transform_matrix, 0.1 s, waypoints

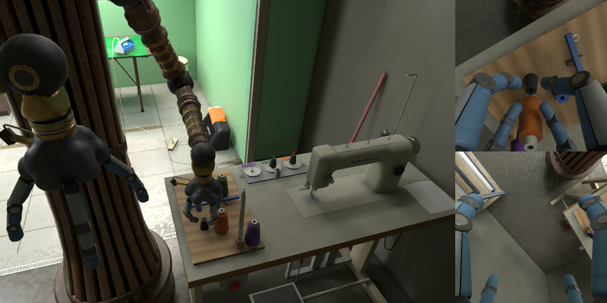R 679 -2 553, 0 0 -100, 0 100 0, 195, tips 0 -110 179, 109 0 179, 0 109 179, -109 0 179. L 379 360 85, 0 0 -100, -99 -15 0, 52, tips 0 35 178, 35 0 179, 0 -36 178, -35 0 179. Base. Camera 1165 37 1010, -71 37 -60, 45 89 3
right matrix: -1.000 0.000 -0.002 0.679 0.000 1.000 -0.002 -0.002 0.002 -0.002 -1.000 0.553; gripper: 0.195; thumb: 0.000 -0.110 0.179; index: 0.109 0.000 0.179; middle: 0.000 0.109 0.179; ring: -0.109 0.000 0.179
left matrix: 0.146 -0.989 0.000 0.379 -0.989 -0.146 0.001 0.360 -0.001 0.000 -1.000 0.085; gripper: 0.052; thumb: 0.000 0.035 0.178; index: 0.035 0.000 0.179; middle: 0.000 -0.036 0.178; ring: -0.035 0.000 0.179
base: 0.000 0.000 0.000

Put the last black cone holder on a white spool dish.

right matrix: -1.000 0.000 -0.001 0.679 0.000 1.000 -0.001 -0.003 0.001 -0.001 -1.000 0.553
left matrix: 0.138 -0.990 -0.004 0.379 -0.990 -0.138 0.003 0.360 -0.003 0.004 -1.000 0.058; gripper: 0.043; thumb: 0.000 0.030 0.179; index: 0.027 0.000 0.179; middle: 0.000 -0.031 0.179; ring: -0.028 0.000 0.179
base: 0.000 0.000 -0.001
